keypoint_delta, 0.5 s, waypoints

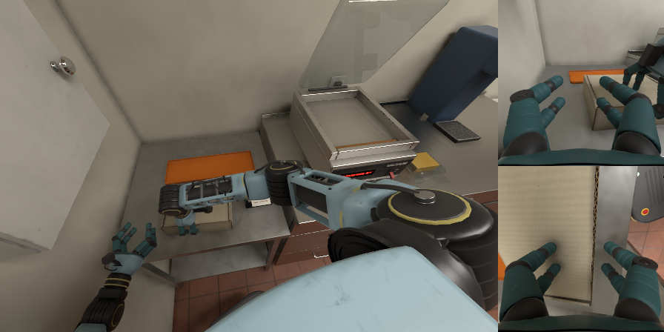R -209 665 289, -2 98 18, 8 18 -98, 66, tips 18 -42 131, 19 40 131, -19 40 131, -19 -41 131. L -357 611 232, 2 5 100, 100 -3 -2, 50, tips 18 33 131, 19 -33 131, -19 -33 131, -19 33 131. Base. Head -31 50. Camera 753, 0 77 64, 100 0 0

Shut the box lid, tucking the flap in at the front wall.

R508471496502502480498495528t500513500i500487500m500487500r500511500 L500500501499501499499501499t500500500i500500500m500499500r500501500 E501500
